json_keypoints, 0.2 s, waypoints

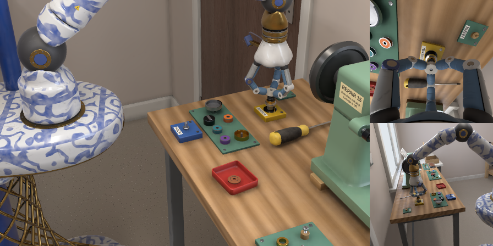R 606 -15 60, 1 0 -100, 100 2 1, 20, tips 0 -19 132, 16 9 131, -16 8 132. Base. Camera 306 -1210 738, 6 85 -53, 100 -8 -3
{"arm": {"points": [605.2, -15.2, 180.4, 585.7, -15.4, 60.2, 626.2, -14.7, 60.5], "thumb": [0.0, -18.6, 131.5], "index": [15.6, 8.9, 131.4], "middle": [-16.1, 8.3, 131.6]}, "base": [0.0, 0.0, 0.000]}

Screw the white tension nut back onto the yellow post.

{"arm": {"points": [605.4, -13.8, 181.2, 594.5, -8.4, 61.1, 617.6, -19.7, 61.3], "thumb": [0.0, -10.4, 126.7], "index": [4.2, 2.9, 123.5], "middle": [-3.9, 1.6, 122.9]}, "base": [0.0, 0.1, 0.000]}
